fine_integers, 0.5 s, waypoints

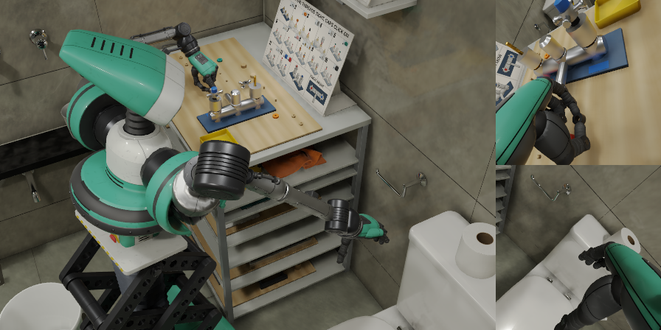R 361 -468 933, 0 0 -100, 100 0 0, 96, tips 15 -12 123, 21 106 124, 4 106 125, -13 107 122, -28 104 102. L 525 407 880, 0 0 -100, -22 98 0, 5, tips 18 -33 106, 19 -60 108, 6 -45 63, -10 -43 56, -22 -42 51. Base. Camera -407 -1041 2045, 45 59 -67, 77 -63 -4
36108,-46787,93319,22223,22205,9,9600,1494,-1204,12306,2111,10565,12424,395,10633,12532,-1254,10669,12163,-2815,10436,10223,52530,40722,87982,3493,-31200,-20,486,1772,-3264,10617,1857,-5979,10822,633,-4521,6296,-1017,-4263,5594,-2210,-4183,5078,0,0,0

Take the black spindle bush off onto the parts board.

36142,-46839,93273,22227,22206,3,9600,1492,-1200,12307,2112,10562,12425,393,10631,12533,-1256,10666,12164,-2816,10434,10224,52250,41299,84587,3493,-31177,-60,0,1775,-3672,10393,1912,-5433,10524,635,-4446,6277,-1064,-4212,5659,-2172,-4185,5066,1,-14,0
